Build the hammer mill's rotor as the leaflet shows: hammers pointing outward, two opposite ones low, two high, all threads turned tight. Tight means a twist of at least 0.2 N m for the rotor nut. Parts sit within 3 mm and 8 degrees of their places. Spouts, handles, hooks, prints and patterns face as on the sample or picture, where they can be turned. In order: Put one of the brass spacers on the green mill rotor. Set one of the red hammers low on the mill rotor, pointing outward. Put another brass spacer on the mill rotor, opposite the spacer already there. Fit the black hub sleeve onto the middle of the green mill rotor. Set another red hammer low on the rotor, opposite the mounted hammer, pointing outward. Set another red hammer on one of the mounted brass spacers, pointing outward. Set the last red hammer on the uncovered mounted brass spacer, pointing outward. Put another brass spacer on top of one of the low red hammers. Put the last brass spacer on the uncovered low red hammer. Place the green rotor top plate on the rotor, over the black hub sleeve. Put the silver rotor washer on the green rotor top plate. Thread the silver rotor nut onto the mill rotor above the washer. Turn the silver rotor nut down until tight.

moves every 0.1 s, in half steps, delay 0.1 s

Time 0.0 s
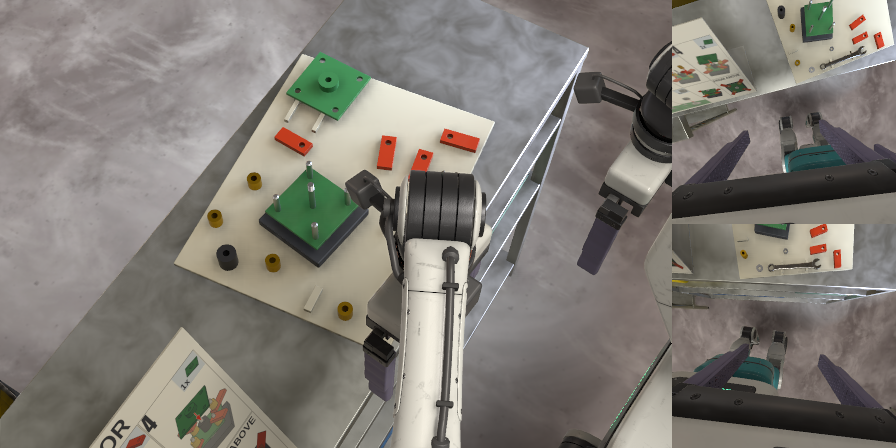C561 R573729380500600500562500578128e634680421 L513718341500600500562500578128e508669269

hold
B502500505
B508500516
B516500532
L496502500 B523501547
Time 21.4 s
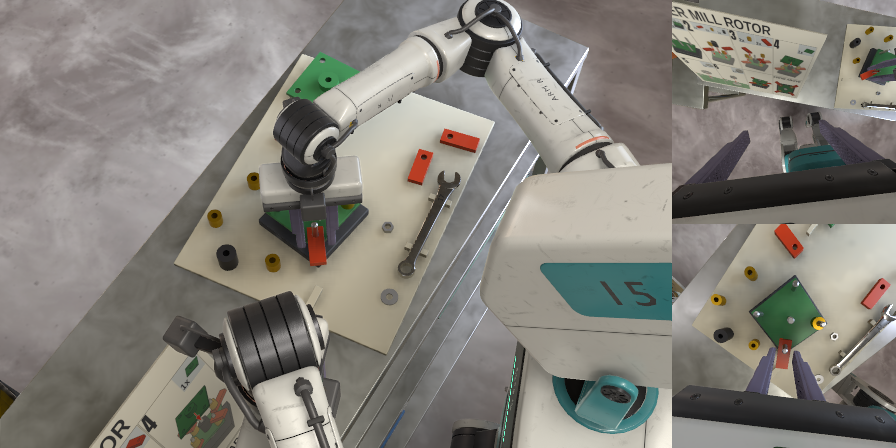C561 R482784407500600500600500509032e540731453 L481718315500600500524500597128e507669247

hold
R496476500500500500507
R486454497
R454456493500498500500
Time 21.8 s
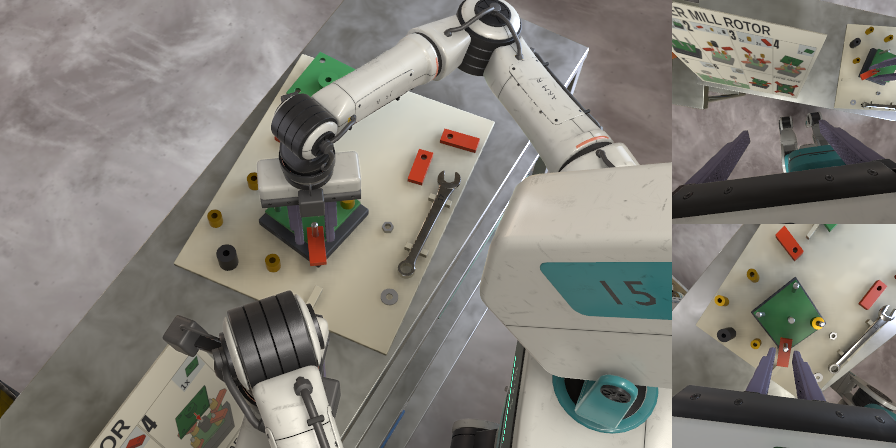C561 R482781407500600500600500508032e540730453 L481718315500600500524500597128e507669247

R429476489500496500500
R429522487
R449564490500498500500
R472572496
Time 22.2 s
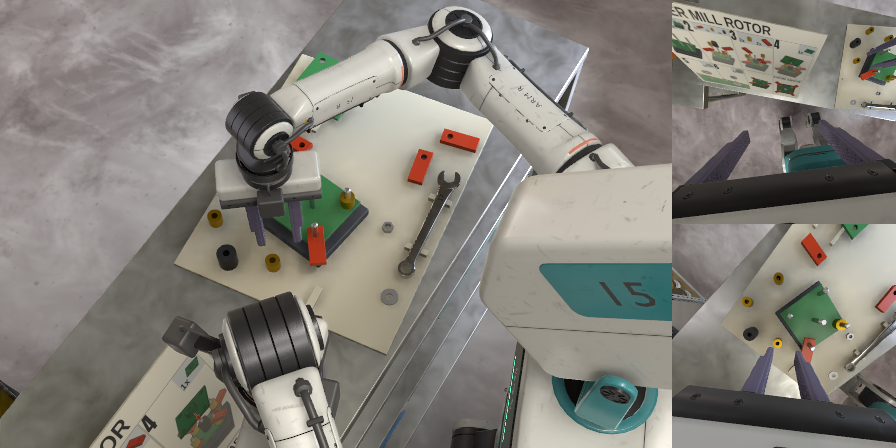C561 R468780405500600500599500510039e530728446 L481718315500600500524500597128e507669247

R488558499
R498534500
R500516500e504500504
hold
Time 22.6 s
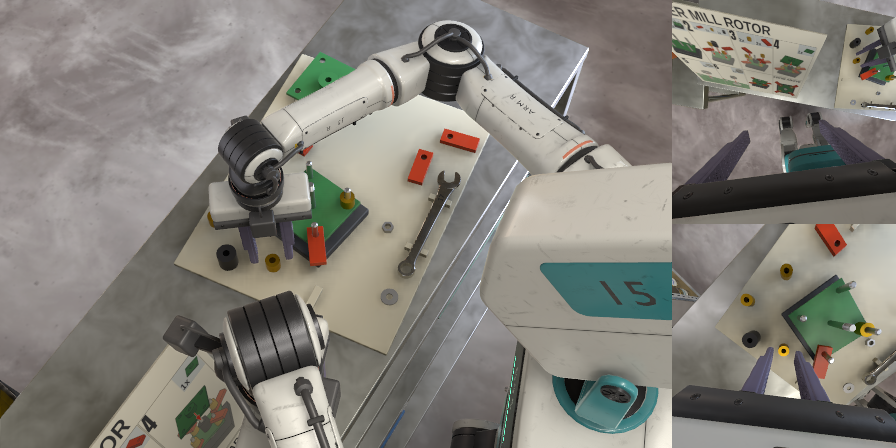C561 R466791405500600500599500511039e528733445 L481718315500600500524500597128e507669247

hold
hold
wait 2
R502518500
R502536500
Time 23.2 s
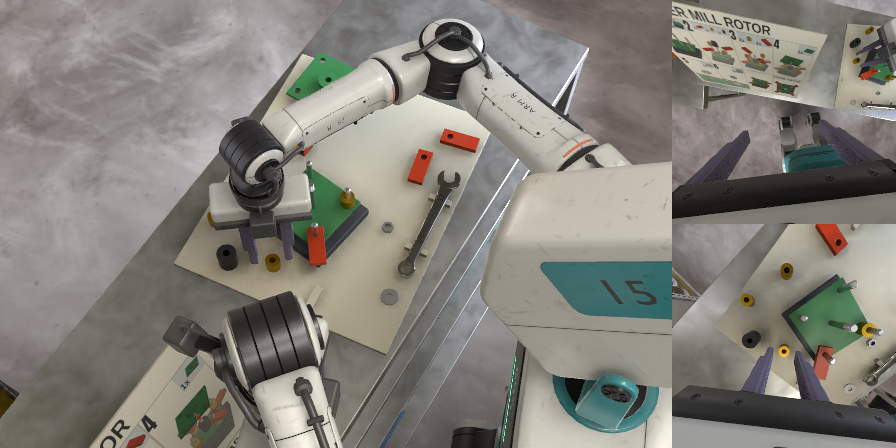C561 R466791404500600500599500511039e528732445 L481718315500600500524500597128e507669247

R500536502
R500526502
R500512500
hold
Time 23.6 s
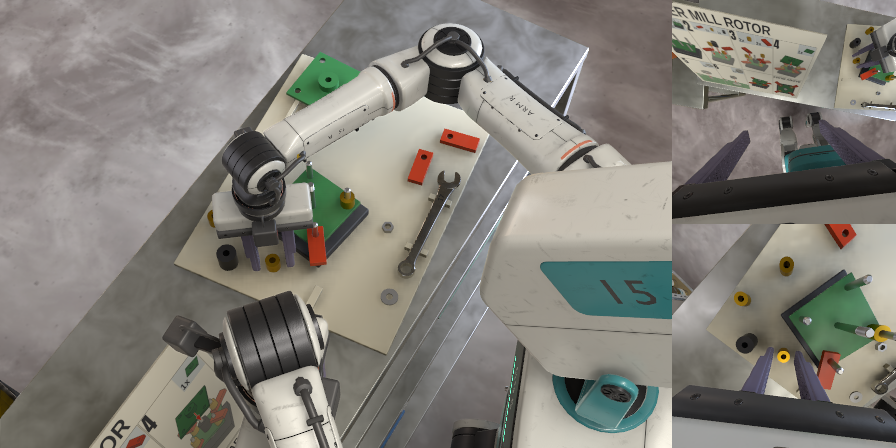C561 R466798405500600500599500511039e529735446 L481718315500600500524500597128e507669247

hold
R500500500500500500478
hold
hold
hold
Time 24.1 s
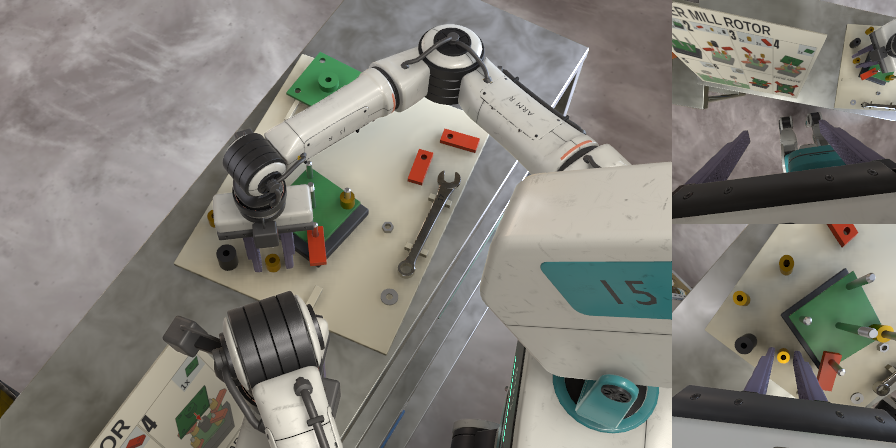C561 R466798405500600500599500511024e529736446 L481718315500600500524500597128e507669247

hold
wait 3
R500476502
R500448506
R503422518
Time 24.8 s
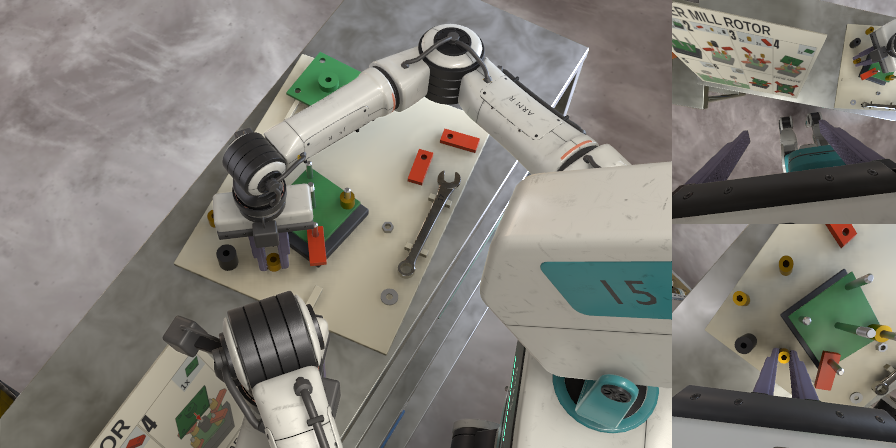C561 R466796405500600500599500511020e529735446 L481718315500600500524500597128e507669247

R504410534
R506414557
R509434571
R508470561
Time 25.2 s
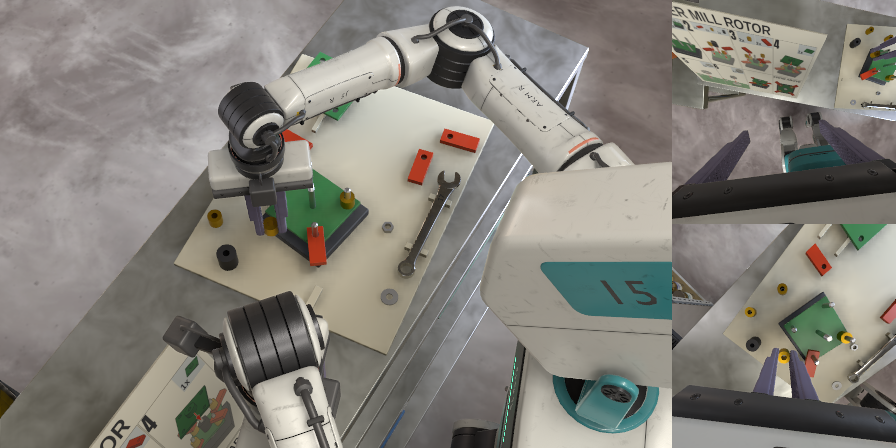C561 R467778412500600500599500511020e531728447 L481718315500600500524500597128e507669247

R505504542
R502512522
R501506510
R500502502
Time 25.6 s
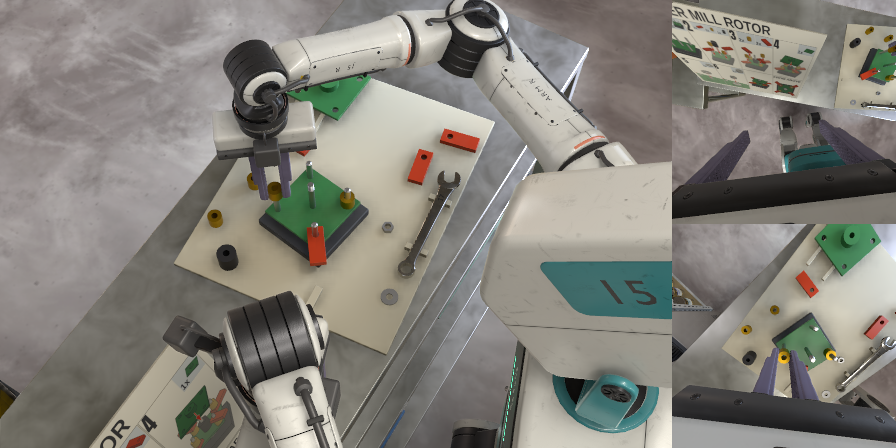C561 R468776422500600500599500511020e535727450 L481718315500600500524500597128e507669247

hold
hold
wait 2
R500506500
R500512500
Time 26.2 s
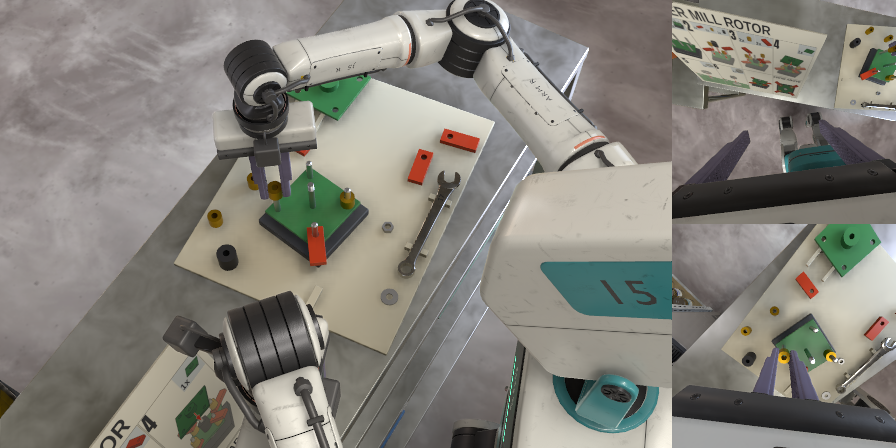C561 R468776423500600500599500511020e535727450 L481718315500600500524500597128e507669247

R500516500
R500518500
R500524500
R500528500
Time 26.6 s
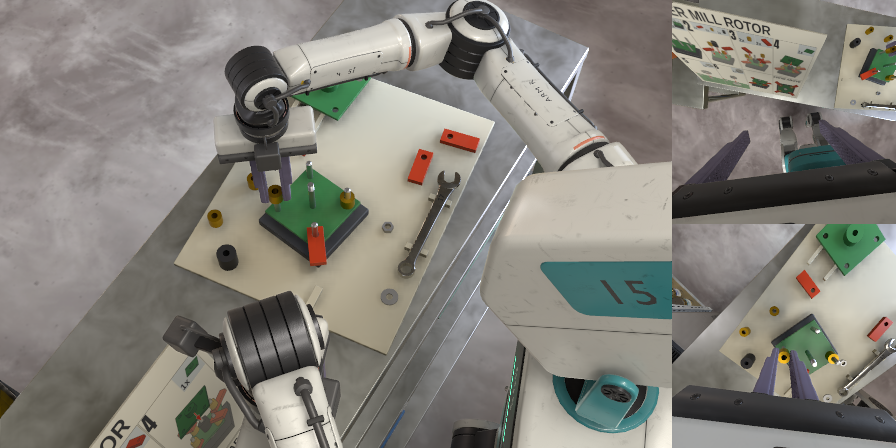C561 R468779423500600500599500511020e536729450 L481718315500600500524500597128e507669247

R500530500
R500530500
R500522500
R500514500
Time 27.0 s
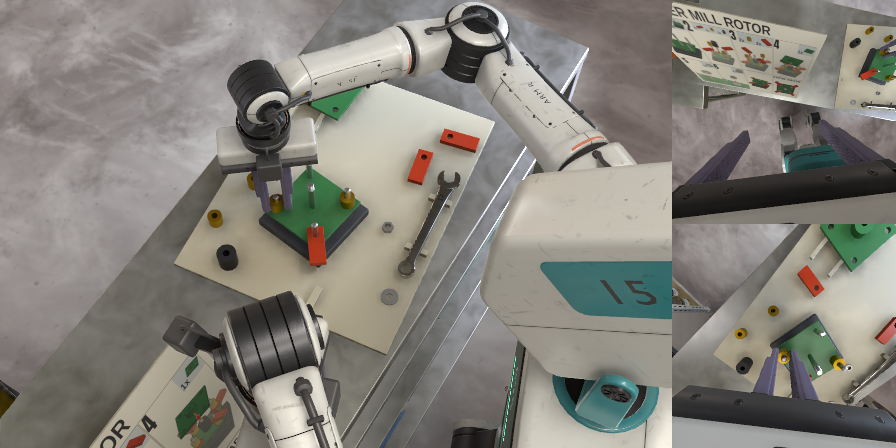C561 R468786423500600500599500511020e536731451 L481718315500600500524500597128e507669247

hold
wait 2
R500502500500500500526
hold
hold
